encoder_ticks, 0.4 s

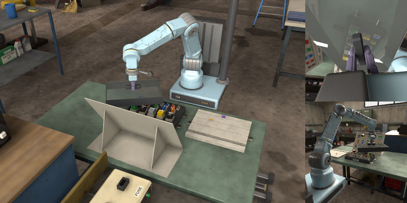R joints -12 35 -49 91 5 79 -6, 556 -172 168, 0 -1 -100, -85 -53 1, 17. Torso joints 489. Base. Camera 1688 454 941, -76 -34 -56, -41 91 -1
1909,2445,1495,3079,2101,2950,1977,17,489,0,0,2048

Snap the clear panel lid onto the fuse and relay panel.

1738,2415,1411,3197,2145,2897,2224,0,489,0,0,2048
